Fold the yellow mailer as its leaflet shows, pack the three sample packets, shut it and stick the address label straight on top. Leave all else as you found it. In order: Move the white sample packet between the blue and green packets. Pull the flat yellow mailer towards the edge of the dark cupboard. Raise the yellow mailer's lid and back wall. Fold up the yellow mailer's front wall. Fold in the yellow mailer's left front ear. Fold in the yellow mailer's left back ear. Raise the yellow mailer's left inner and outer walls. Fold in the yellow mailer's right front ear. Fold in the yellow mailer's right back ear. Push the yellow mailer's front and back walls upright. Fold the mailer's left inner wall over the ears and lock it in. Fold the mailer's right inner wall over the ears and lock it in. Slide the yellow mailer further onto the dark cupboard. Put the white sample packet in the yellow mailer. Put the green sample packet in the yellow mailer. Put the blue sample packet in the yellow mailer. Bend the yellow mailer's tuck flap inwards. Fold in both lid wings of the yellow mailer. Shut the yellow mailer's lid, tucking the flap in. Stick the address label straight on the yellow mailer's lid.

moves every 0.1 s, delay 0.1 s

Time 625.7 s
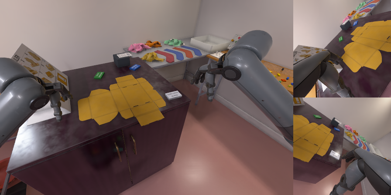C539 R552581357500600501481500598096t517487622i529606624m506607625r482607621e607586280 L414591343500600501519501402096t517513622i529394623m506393625r482393621e379591252 E489539

hold
R500498500 L500498500
R500493500e500493500 L500493500e500493500
R500485500e500485499 L500486500e500485499
R500479499e500479500 L500479499e500479500
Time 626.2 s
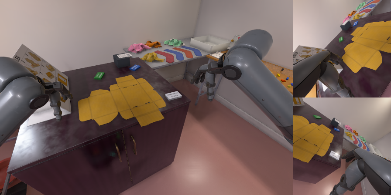C539 R552580357500600500481500598096t517487622i529606624m506607625r482607621e607587280 L414590343500600501519501402096t517513622i529394623m506393625r482393621e379592252 E489539

R500475499e500477502 L500475499e500478502
R500475500e500478502 L500475500e500478502
R500477500e500479501 L500477501e500479501
R500480500e500480500 L500479500e500480500
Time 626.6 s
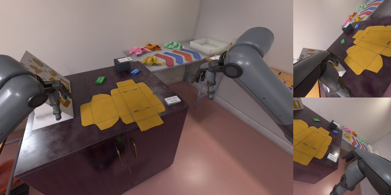C539 R552579357501600501481499598096t517487622i529606624m506607625r482607621e607586280 L414589343500600501519501402096t517513622i529394623m506393625r482393621e379592253 E489539

R500480500e500480500 L500480500e500480500
R500481500e500481499 L500481500e500480499
R500481500e500480499 L500480500e500480499
R500480500e500479500 L500480500e500479500
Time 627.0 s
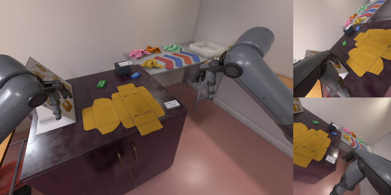C539 R552579357500600501481500598096t517487622i529606624m506607625r482607621e607587280 L414589343500600501519501402096t517513622i529394623m506393625r482393621e379592253 E489539

R500480500e500480500 L500480500e500480500
R500480500e500480500 L500481499e500481499
R500484499e500482498 L500484499e500482498
R500491499e500488497 L500491500e500487497
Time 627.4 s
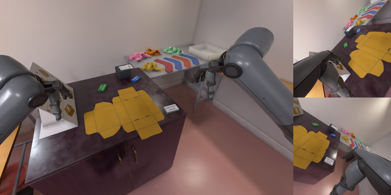C539 R552579357500600501481500598096t517487622i529606624m506607625r482607621e607586280 L414590343500600501519501402096t517513622i529394623m506393625r482393621e379592253 E489539

hold
hold
hold
hold
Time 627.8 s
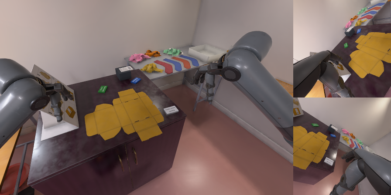C539 R552581357500600501481500598096t517487622i529606623m506607625r482607621e607586279 L414591343500600501519501402096t517513622i529394623m506393625r482393621e379591252 E489539

hold
R494507496501493501500 L502504493501508500500
R488515492502485502500 L504509488502515499500
R485518490502482502500 L504511486503517499500
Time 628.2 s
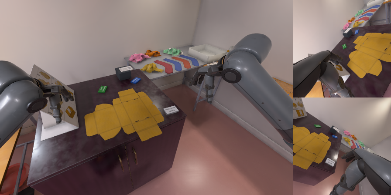C539 R550583356499600501473499596096t517487622i529606623m506607625r482607621e607588278 L415593341500600502511502401096t517513622i529394623m506393625r482393621e379592250 E489539

R485517490502482502500 L504511486503518499500
R486518491502483502500 L504512487502518499500
R486519491502483502500 L504512487502518499500
R486518491502482502500 L504512487502518499500
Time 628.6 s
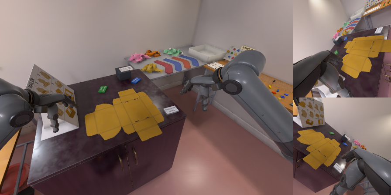C539 R543591352496600504448495585096t517487622i529606623m506607625r482607621e606595273 L417598335502600505484506401096t517513622i529394623m506393625r482393621e378596240 E489539

R486518491502482502500 L504511487502518499500
R486518491502483502500 L504511487502517499500
R486518491502483502500 L504512487502517499500
R486518491502482502500 L504512487503518499500
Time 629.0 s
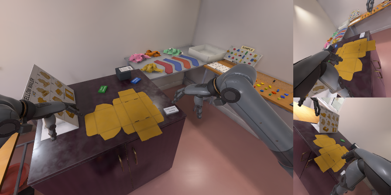C539 R537600348492600506427490568096t517487622i529606623m506607625r482607621e604600269 L419603330505600508458510410096t517513622i529394623m506393625r482393621e378599231 E489539

R486518491502483502500 L504511487503518499500
R486518491502483502500 L504511487502518499500
R487517492502484502500 L503511488502516499500
R492510495501490501500 L502507493501510499500
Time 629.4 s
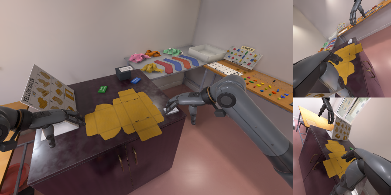C539 R530608345488599506412486546096t517487622i529606623m506607625r482607621e603603266 L421608324509599510435514425096t517513622i529394623m506393625r482393621e379601225 E489539

hold
hold
hold
hold
hold
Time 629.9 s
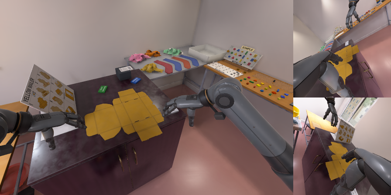C539 R529609344487599506410486541096t517487622i529606623m506607625r482607621e602604266 L421609323510599510431514429096t517513622i529394623m506393625r482393621e380602224 E489539

E492501
E469502
E436504
E404506
E384508
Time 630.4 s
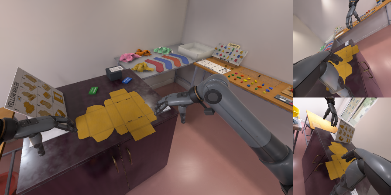C540 R516609347487599505406486530096t517487622i529606623m506607625r482607621e597604278 L411609314509599511440514422096t517513622i529394623m506393625r482393621e381602211 E482540

E380508
E394507
E423505
hold
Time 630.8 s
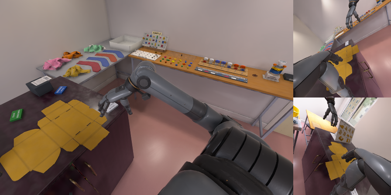C542 R456608342486599498403486481096t517487622i529606623m506607625r482607621e561603321 L380608263502599514485514402096t517513622i529394623m506393625r482393621e403601158 E454541

hold
hold
hold
hold
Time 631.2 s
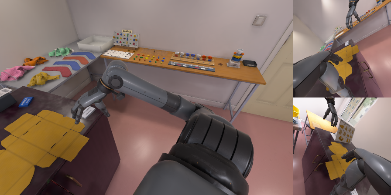C542 R440608336487599496407486467096t517487622i529606623m506607625r482607621e546603330 L376608246500599514499514401096t517513622i529394623m506393625r482393621e415601146 E445542

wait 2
B500500499
B502500494
B504500485
B505500476
B507500468
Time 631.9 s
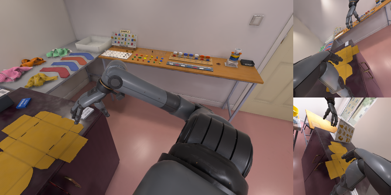C542 R440608336487599496407486467096t517487622i529606623m506607625r482607621e546603331 L376608246500599514499514401096t517513622i529394623m506393625r482393621e415601146 E445542

R501500501 B509500461
L500500501 B511500454
L500500501 B513499448
R500501501 L500500501 B514499443
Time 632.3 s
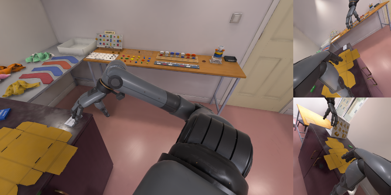C542 R440608336487599496407486467096t517487622i529606623m506607625r482607621e546603330 L376608246500599514499514401096t517513622i529394623m506393625r482393621e415601146 E445542

R501501501 B515499438
B517499433
B518499428
L500500501 B518499424
